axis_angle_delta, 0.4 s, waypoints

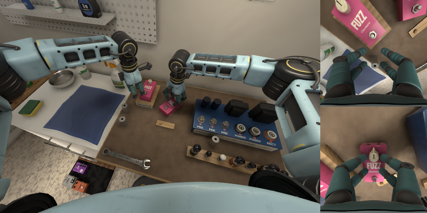R 494 -109 61, 0 1 -100, -78 -62 0, 28, tips 19 -22 131, 19 22 131, -19 21 130, -19 -21 131. L 513 75 121, 0 0 -100, -92 -39 0, 31, tips 19 24 131, 19 -23 131, -19 -24 131, -19 24 131. Base. Camera 126 -7 550, 56 -5 -83, -9 -100 0

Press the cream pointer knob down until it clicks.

right position: 0.0 -0.2 2.1; rotation: -0.71 -0.06 0.70 0.7; gripper: 2.8; thumb: 0.0 0.0 0.0; index: 0.0 0.0 0.0; middle: 0.0 0.1 0.0; ring: 0.0 0.0 0.0
left position: 0.0 0.0 0.0; thumb: 0.0 0.0 0.0; index: 0.0 0.0 0.0; middle: 0.0 0.0 0.0; ring: 0.0 0.0 0.0
base: 0.0 0.0 0.0
